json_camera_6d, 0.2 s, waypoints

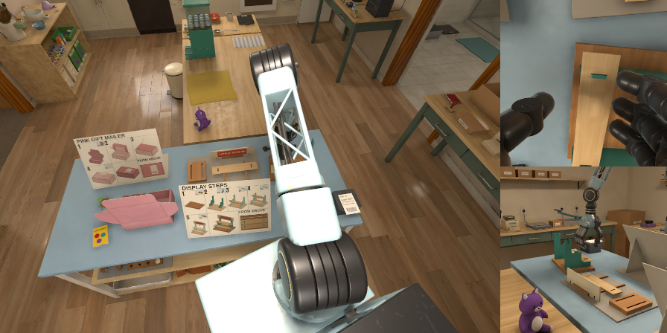R 165 -15 1336, 0 57 82, -3 -82 57, 62, tips 0 -44 176, 30 42 178, 0 42 178, -30 42 178. Camera 1215, 0 -59 -80
{"arm": {"position": [0.165, -0.015, 1.336], "rotation": [-0.999, 0.030, -0.017, -0.034, -0.818, 0.574], "gripper": 0.062, "thumb": [0.000, -0.044, 0.176], "index": [0.030, 0.042, 0.178], "middle": [0.000, 0.042, 0.178], "ring": [-0.030, 0.042, 0.178]}}

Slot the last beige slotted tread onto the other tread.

{"arm": {"position": [0.064, -0.010, 1.331], "rotation": [-0.997, 0.067, -0.046, -0.081, -0.813, 0.576], "gripper": 0.063, "thumb": [0.000, -0.045, 0.176], "index": [0.030, 0.042, 0.178], "middle": [0.000, 0.042, 0.178], "ring": [-0.030, 0.042, 0.178]}}
